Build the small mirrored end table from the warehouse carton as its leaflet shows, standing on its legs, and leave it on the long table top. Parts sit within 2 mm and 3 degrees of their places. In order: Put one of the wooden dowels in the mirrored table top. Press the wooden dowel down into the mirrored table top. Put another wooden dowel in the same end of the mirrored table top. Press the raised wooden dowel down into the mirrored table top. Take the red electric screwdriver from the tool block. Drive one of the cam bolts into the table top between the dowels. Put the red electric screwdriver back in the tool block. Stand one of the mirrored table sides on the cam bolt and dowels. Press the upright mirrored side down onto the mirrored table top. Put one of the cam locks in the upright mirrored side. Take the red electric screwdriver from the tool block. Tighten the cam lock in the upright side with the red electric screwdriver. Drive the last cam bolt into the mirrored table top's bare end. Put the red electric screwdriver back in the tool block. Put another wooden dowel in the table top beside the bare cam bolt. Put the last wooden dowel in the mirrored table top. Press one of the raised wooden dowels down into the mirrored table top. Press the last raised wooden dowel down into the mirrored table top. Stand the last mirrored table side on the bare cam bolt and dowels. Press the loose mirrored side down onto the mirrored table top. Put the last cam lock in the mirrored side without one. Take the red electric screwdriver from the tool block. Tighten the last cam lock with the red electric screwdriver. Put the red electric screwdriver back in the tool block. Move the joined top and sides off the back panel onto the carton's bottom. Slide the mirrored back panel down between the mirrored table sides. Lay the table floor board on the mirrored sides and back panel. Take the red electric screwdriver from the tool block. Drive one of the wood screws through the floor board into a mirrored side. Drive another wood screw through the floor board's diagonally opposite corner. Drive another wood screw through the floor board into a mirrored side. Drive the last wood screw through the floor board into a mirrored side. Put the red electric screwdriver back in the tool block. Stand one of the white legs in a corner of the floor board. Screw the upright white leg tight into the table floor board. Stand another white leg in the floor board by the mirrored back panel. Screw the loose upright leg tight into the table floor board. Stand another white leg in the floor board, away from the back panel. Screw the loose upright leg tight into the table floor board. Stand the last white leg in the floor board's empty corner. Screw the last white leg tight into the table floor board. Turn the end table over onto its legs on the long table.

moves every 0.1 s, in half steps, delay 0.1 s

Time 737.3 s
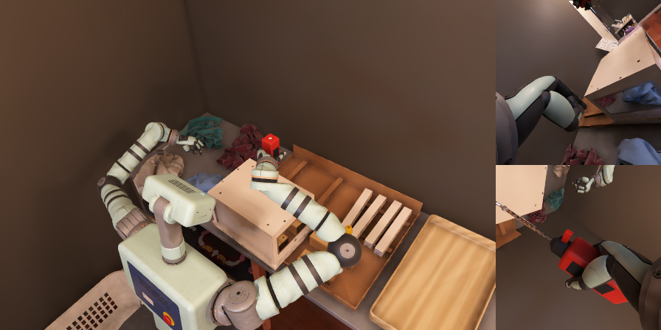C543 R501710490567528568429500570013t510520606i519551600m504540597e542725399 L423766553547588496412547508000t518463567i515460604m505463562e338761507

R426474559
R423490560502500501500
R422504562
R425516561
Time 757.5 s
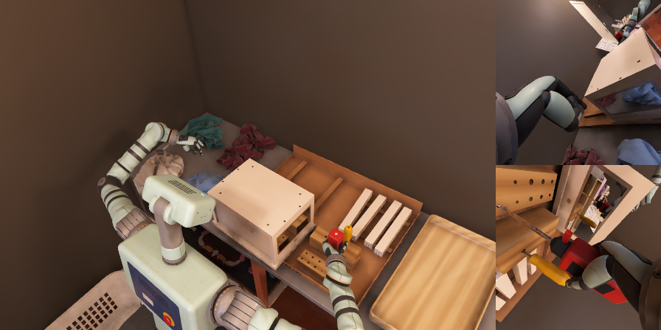C543 R554793455566528570428500569013t510520606i519551600m504540597e540765337 L423766553547588496412547508000t518463567i515460604m505463562e338762507

R498480499
R498476499
R499478497
R499482497
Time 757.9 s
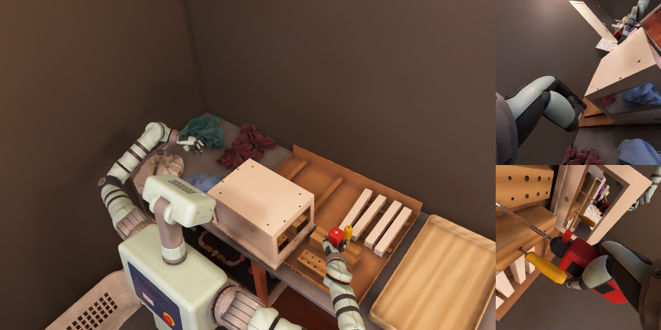C543 R554790455566528570428500569013t510520606i519551600m504540597e540762337 L423766553547588496412547508000t518463567i515460604m505463562e338762507

hold
hold
hold
R497496496
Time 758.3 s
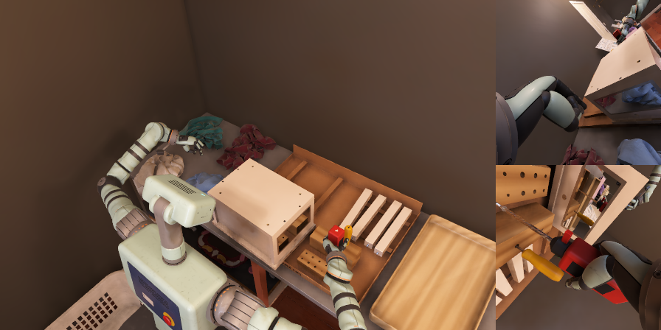C543 R554789455566528570428500569013t510520606i519551600m504540597e541761337 L423766553547588496412547508000t518463567i515460604m505463562e338762507

hold
hold
hold
R499488497
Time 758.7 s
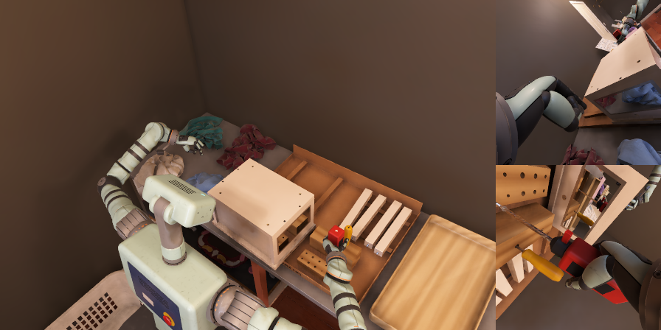C543 R554789455566528570428500569013t510520606i519551600m504540597e541761337 L423766553547588496412547508000t518463567i515460604m505463562e338762507

R498480499
R496466500
R494452504
R486436515
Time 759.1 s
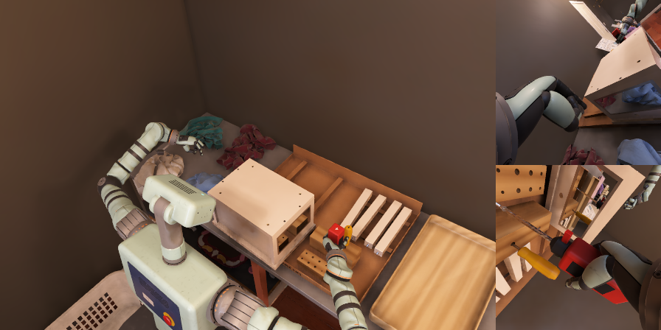C543 R553783455566528570428500569013t510520606i519551600m504540597e542756337 L423766553547588496412547508000t518463567i515460604m505463562e338762507

R478422527
R472410538
R467404544499502502500
R463406547
